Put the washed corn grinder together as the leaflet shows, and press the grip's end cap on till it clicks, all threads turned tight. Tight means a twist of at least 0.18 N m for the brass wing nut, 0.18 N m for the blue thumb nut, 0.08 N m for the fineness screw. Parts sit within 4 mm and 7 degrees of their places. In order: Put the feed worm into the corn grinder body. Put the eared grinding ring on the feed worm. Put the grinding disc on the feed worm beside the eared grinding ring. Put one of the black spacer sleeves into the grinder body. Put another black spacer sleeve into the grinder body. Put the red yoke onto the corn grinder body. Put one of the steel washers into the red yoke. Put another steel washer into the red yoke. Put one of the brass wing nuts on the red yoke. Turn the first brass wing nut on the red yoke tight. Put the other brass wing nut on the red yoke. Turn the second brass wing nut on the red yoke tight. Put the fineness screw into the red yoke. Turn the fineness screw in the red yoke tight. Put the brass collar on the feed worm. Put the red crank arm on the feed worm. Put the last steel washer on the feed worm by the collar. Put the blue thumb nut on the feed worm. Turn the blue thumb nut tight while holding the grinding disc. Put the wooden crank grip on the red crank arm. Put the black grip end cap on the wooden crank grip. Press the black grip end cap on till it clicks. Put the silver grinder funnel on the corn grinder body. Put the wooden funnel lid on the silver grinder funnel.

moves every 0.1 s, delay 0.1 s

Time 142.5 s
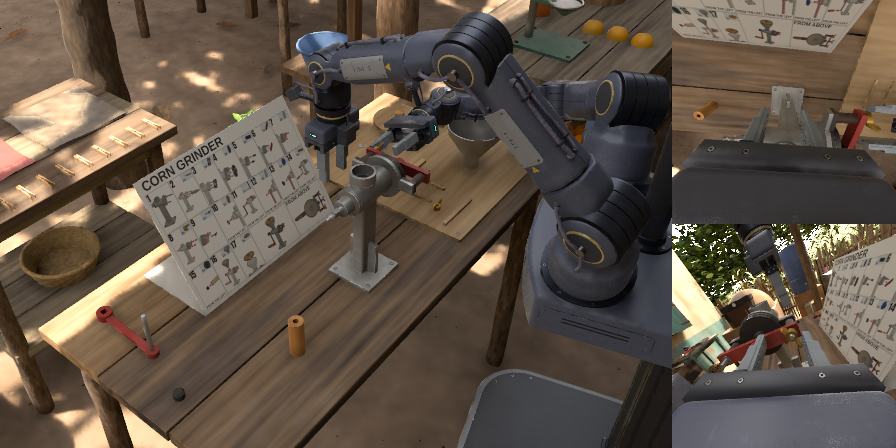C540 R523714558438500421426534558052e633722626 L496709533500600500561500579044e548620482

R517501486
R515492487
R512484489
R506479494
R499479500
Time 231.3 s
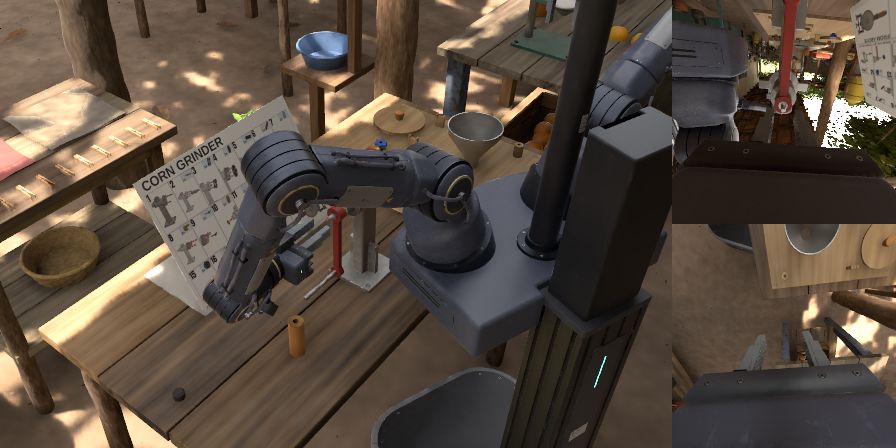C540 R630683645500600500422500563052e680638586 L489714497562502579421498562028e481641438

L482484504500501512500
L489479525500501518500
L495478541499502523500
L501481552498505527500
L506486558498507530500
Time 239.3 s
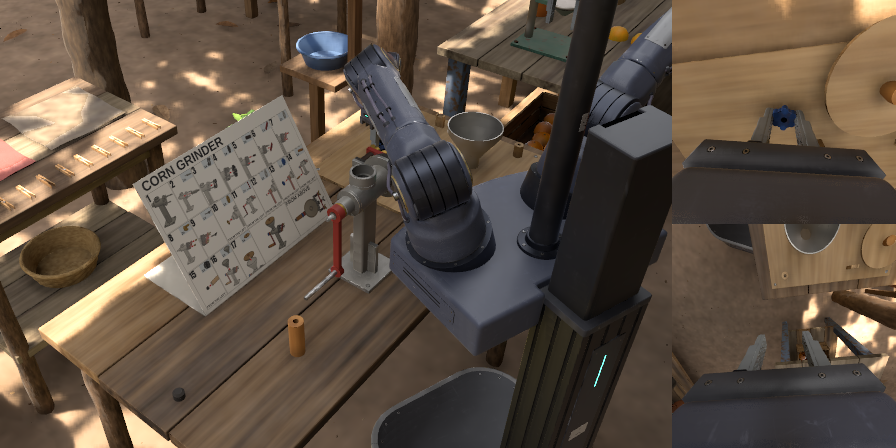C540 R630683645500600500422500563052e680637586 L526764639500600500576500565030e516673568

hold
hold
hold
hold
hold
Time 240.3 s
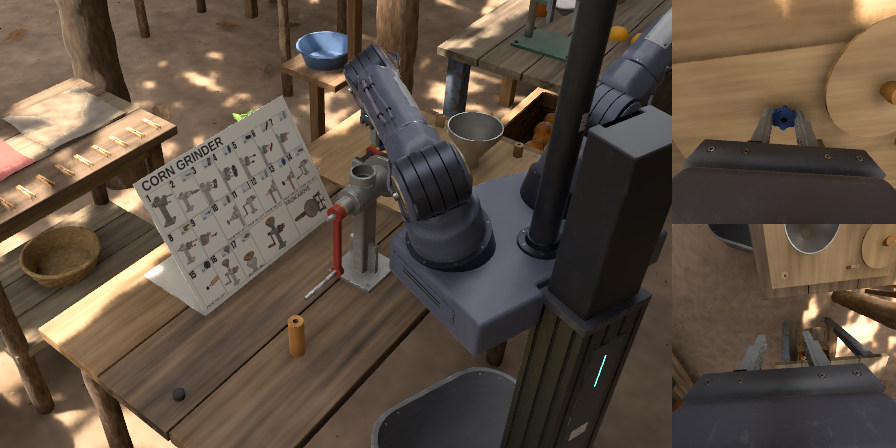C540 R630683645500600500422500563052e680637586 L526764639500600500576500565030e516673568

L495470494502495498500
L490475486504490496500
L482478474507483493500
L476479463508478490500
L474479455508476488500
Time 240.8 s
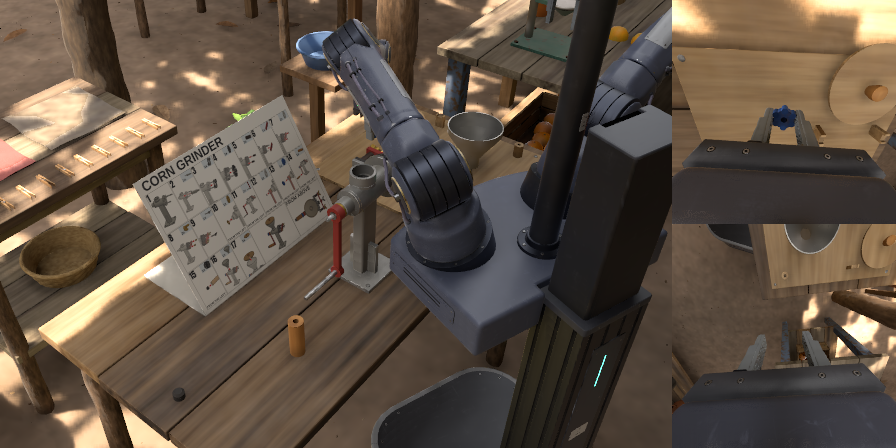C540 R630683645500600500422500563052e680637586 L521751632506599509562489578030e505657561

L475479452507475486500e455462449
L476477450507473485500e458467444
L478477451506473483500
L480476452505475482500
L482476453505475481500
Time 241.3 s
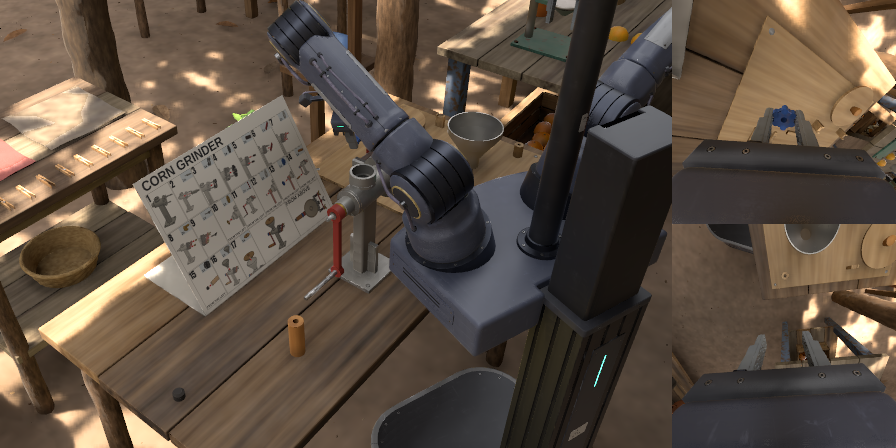C540 R630683645500600500422500563052e680638586 L508739607523593530513467594030e483636533

L484476454504476480500
L484477454503478480500
L484477454502478478500
L486477454501479477500
L486478454500480476500
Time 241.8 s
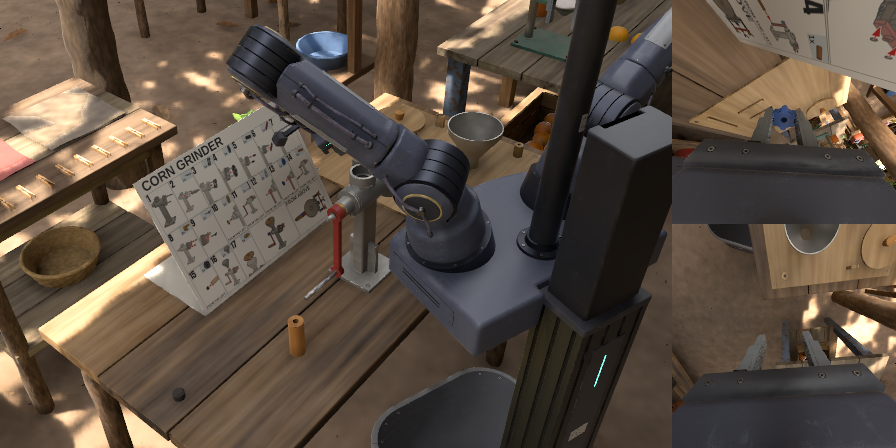C540 R630683645500600500422500563052e680638586 L499726583538578549459467585030e471631497

L486478452500481475500e499509430
L487478451500482474500e506509433
L487479451499483473500e513506440
L488480451498484473500
L488481449498486472500
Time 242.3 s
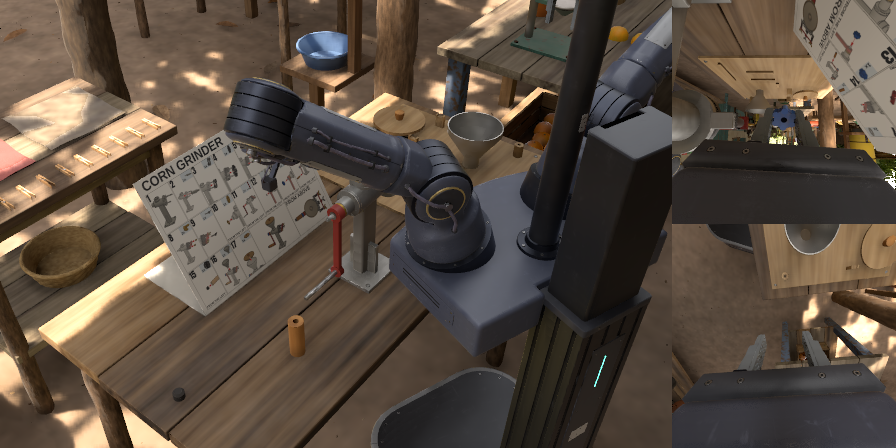C540 R630683645500600500422500563052e680637586 L492715557551558564423497564030e473633461

L489482446498487471500
L489484444497488470500
L489487442496490470500e517502475
L490490440496492470500e513507476
L491495437496493470500
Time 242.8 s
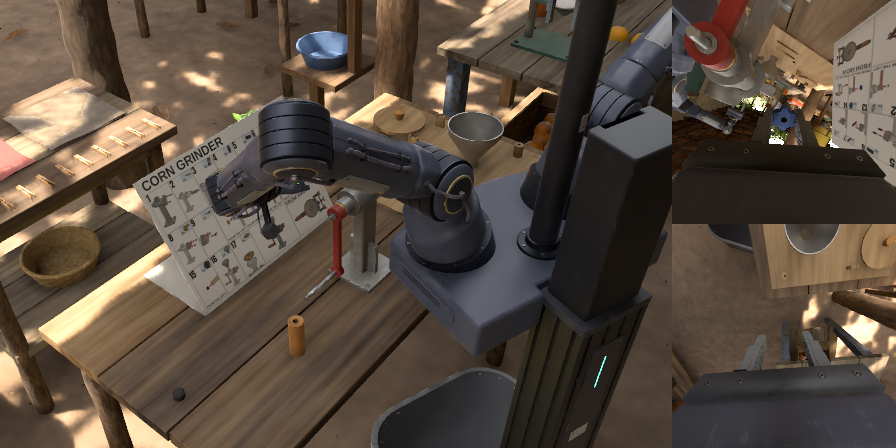C540 R630683645500600500422500563052e680638586 L486706528559533574421543544030e485631443

L493500435496494469500
L497508438496496471500
L502515446496498474500e497528480
L508518462497500479500e496528483
L512516482498501486500e495521490
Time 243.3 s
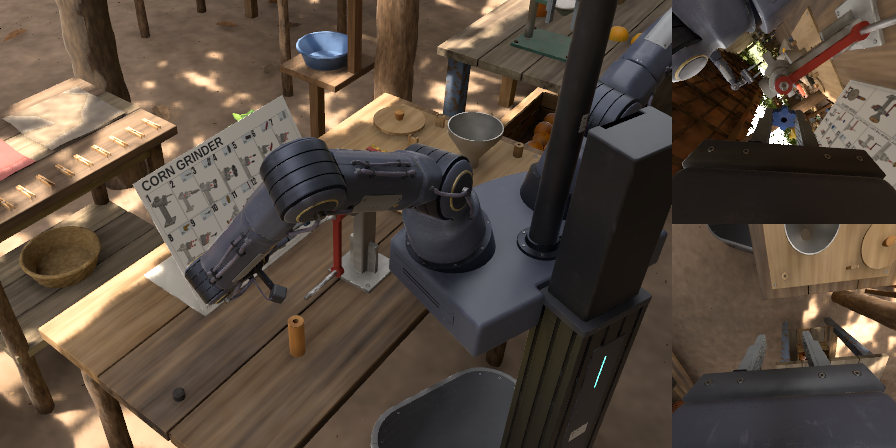C540 R630683645500600500422500563052e680638586 L485710496562505579452581532030e488642431

L515511500498501490500e495513496
L516506510498501493500
L511502509
L504500503
L501500500
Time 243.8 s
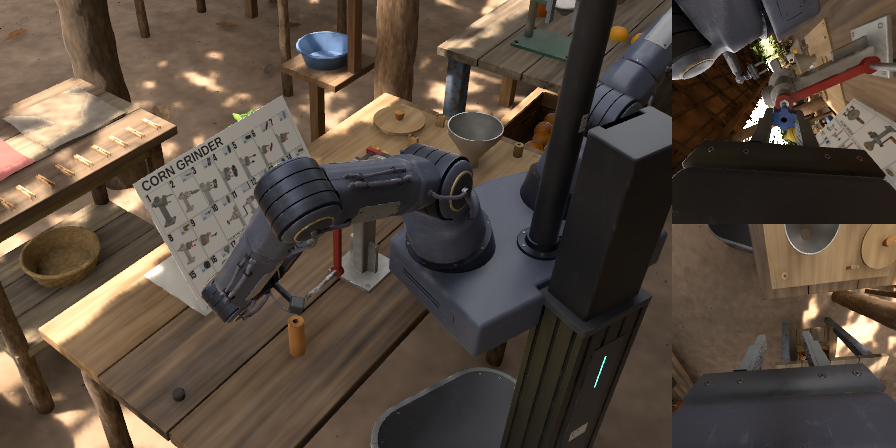C540 R630683645500600500422500563052e680638586 L491714498563501578461587531030e486646430

hold
hold
hold
L501500500
hold
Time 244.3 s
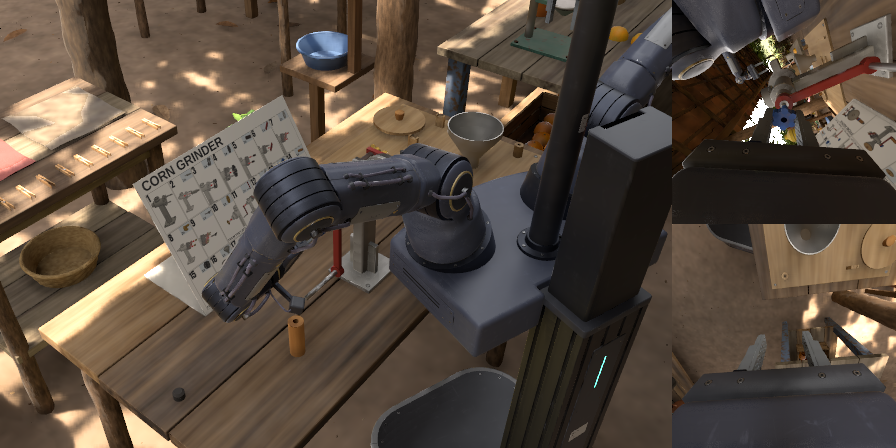C540 R630683645500600500422500563052e680638586 L491714498563501578461587531030e486646430

L501500500
hold
hold
hold
hold
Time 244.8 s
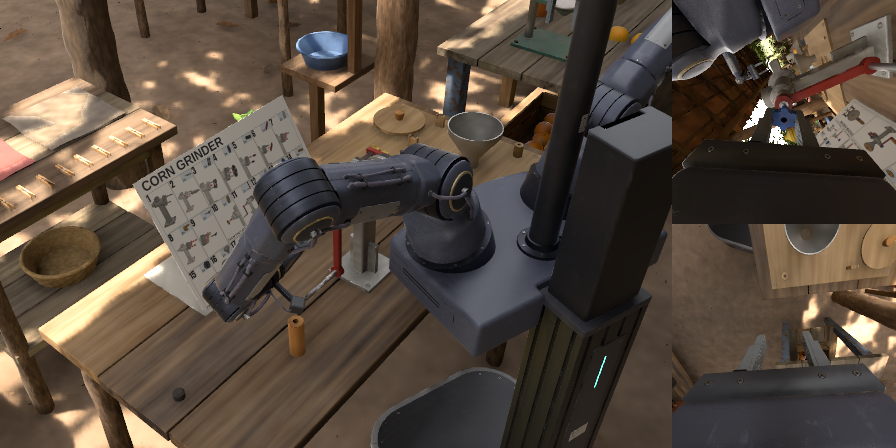C540 R630683645500600500422500563052e680638586 L491714499563501578461587531030e486646430

hold
hold
hold
L502499500
L503499502500499500500
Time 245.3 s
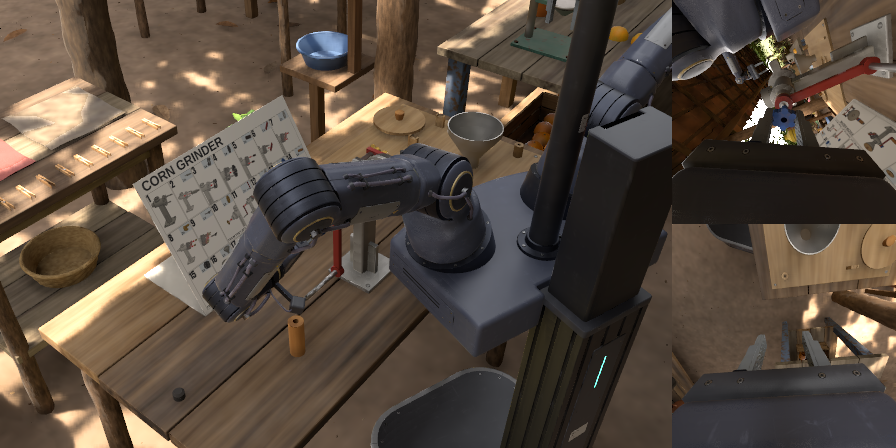C540 R630683645500600500422500563052e680638586 L491714499563501578461587531030e486646430

L504499504
L505500505
L506500506
L506499506
hold
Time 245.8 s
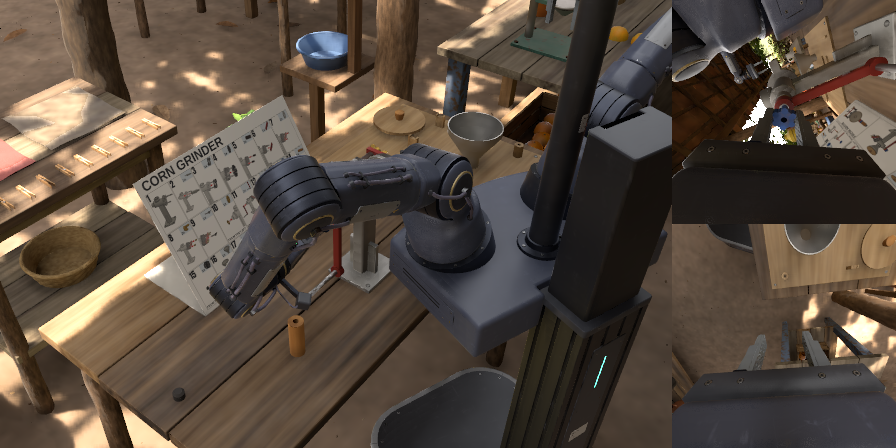C540 R630683645500600500422500563052e680638586 L493714501562501578461587531030e486645430

L501500501
hold
hold
hold
hold
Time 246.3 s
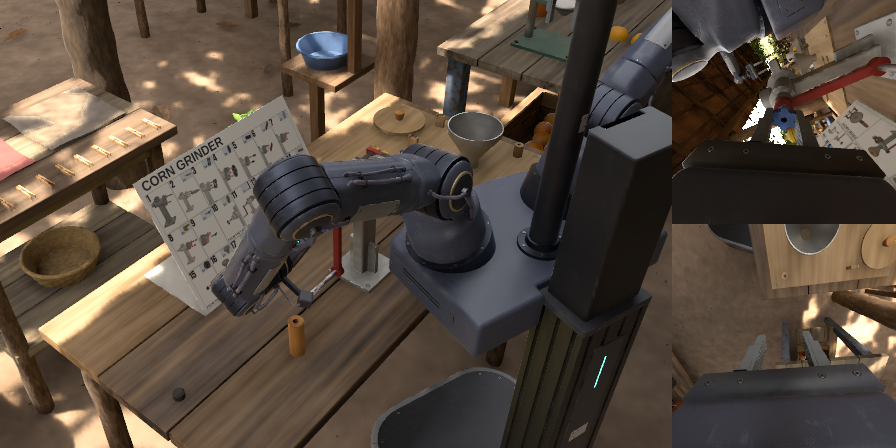C540 R630683645500600500422500563052e680638586 L494714502562501578461587531030e486645431

hold
hold
hold
L502499502
L504499504
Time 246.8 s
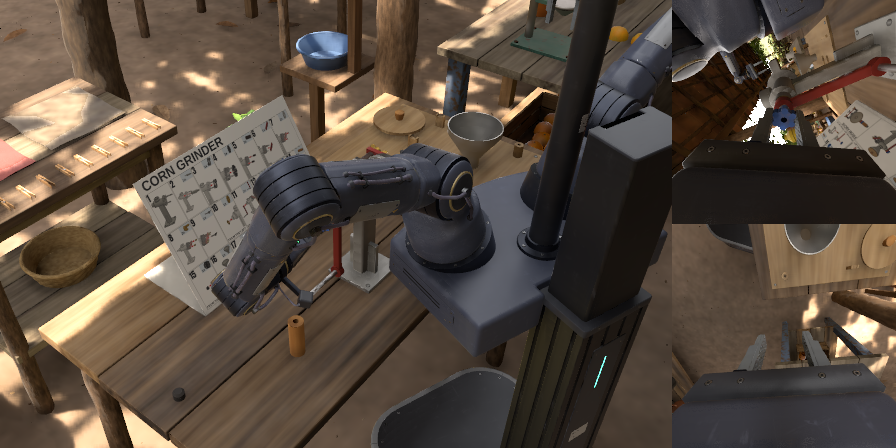C540 R630683645500600500422500563052e680638586 L494714502562501578461587530030e486645431

L505499505
L504500504
L503500502
hold
hold
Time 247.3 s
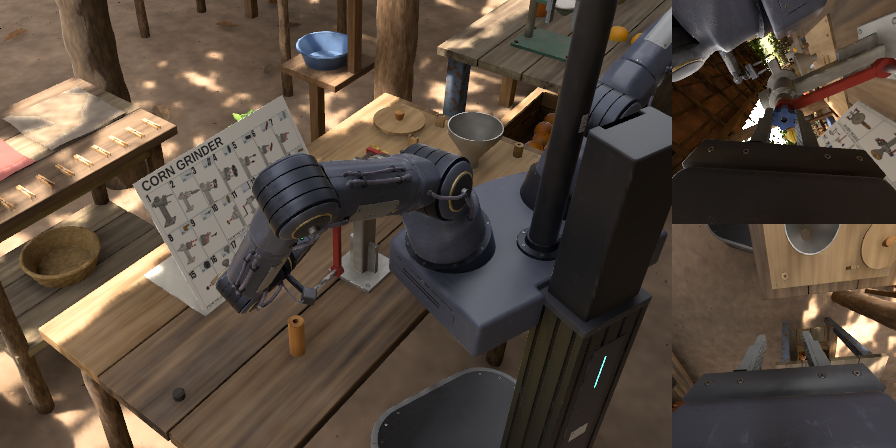C540 R630682645500600500422500563052e680638586 L495714504562500579461587530030e486645431

R497499495500500500490 L502500501515500518500e507510488
R491501488 L502500501529500536500
R482503478 L502500501535500544500
R475505470 L502500501535500544500e507510489
R469505465 L502500501536500545500e502503497
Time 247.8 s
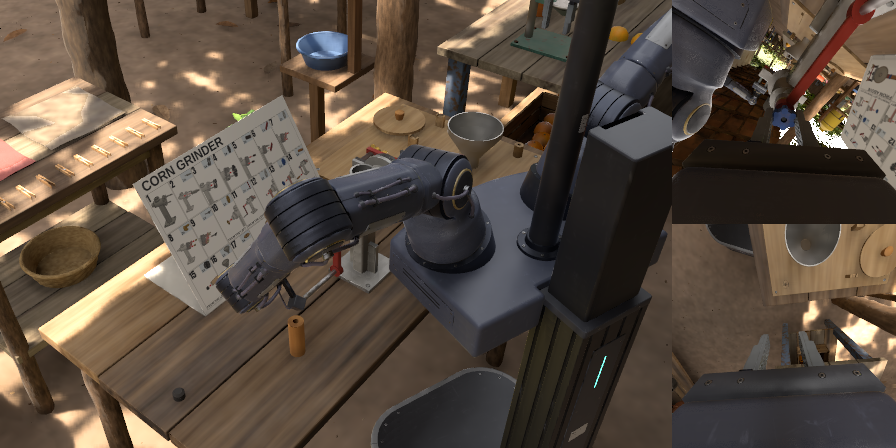C540 R624683638501600500422500563042e680636585 L495714504562500579428540557030e490650425

R466505463 L501500501534500542511e500501499
R465504463 L501500501521500526500
R464503462 L501500501508500510500
R463502462
R463501462 L501499500498500497500
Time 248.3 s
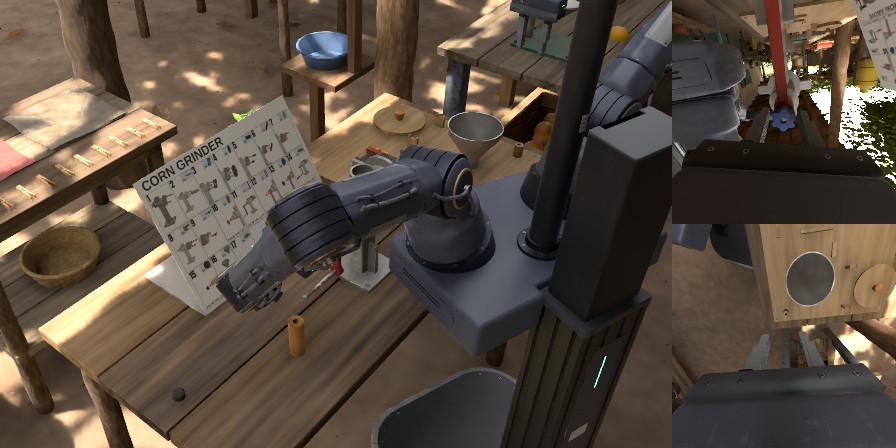C540 R606686618501600500422500563042e676631584 L495714504562500578423479561041e491651424

R463501463 L501499499486500482500
R463501463500499501500 L501499499473500466500
R463501464 L500500500466500457500e484482524
R463501464 L500500500464500456500
R462501464 L501499500464500456500e487486523
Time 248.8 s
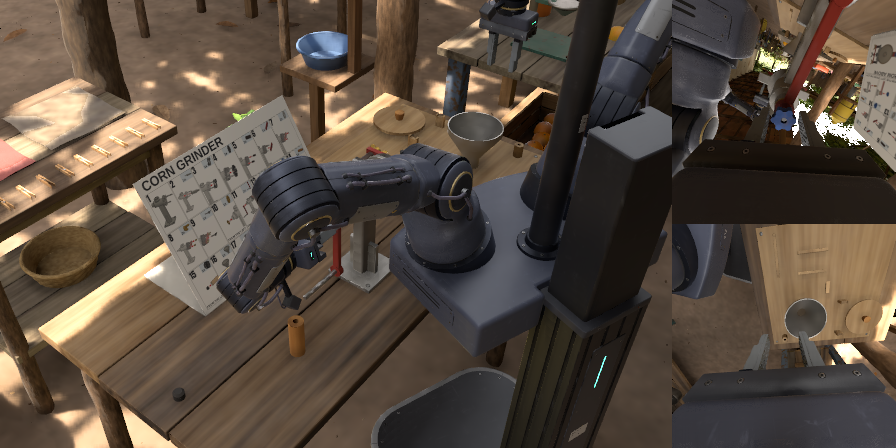C540 R586687599501600501422500562042e665623587 L495714504562500578429542556041e486646431

R462500464 L501499500464500456500
R462501464 L501500500464500455500
R462501464 L500500500465500456500e490493519
R462502464 L501499500465500456500
R462502464 L501499499467500459460
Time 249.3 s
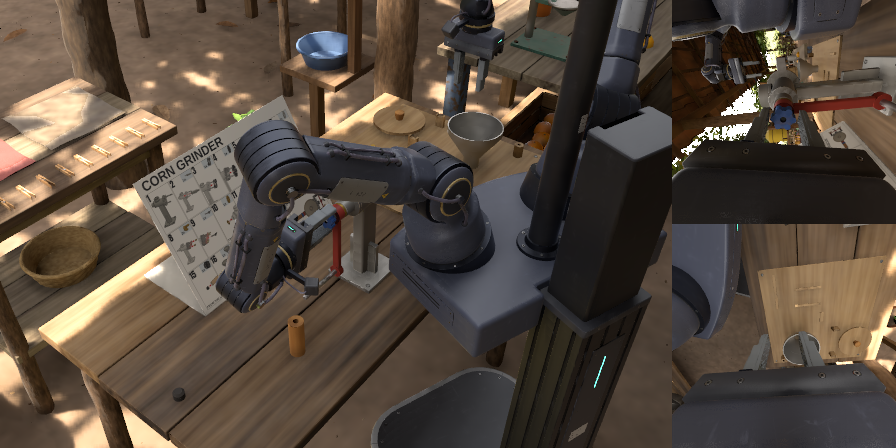C540 R565688579501600501422500562042e644618593 L495714504562500578493600505041e479640443

R462502465 L501499499479500474500
R462503464 L501500500492500490500
R463504464
R463505464
R463506465
